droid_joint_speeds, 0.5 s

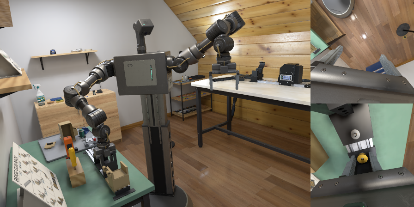R joints 76 12 -108 77 -62 -10 110, 536 -105 901, 5 5 -100, -70 71 0, 39. L joints -4 123 9 119 -75 30 128, 353 513 1282, 0 0 -100, 0 100 0, 110. Torso joints 899. Base. Camera 1465 471 1527, -92 -27 -27, -25 96 -9

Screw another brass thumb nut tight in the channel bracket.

[0.26, 0.23, 0.08, 0.54, -0.21, 0.04, 0.29, 0.65, 0.00, 0.00, 0.01, 0.01, 0.00, 0.00, 0.01, 0.00, 0.000, 0.000, 0.000, 0.000]
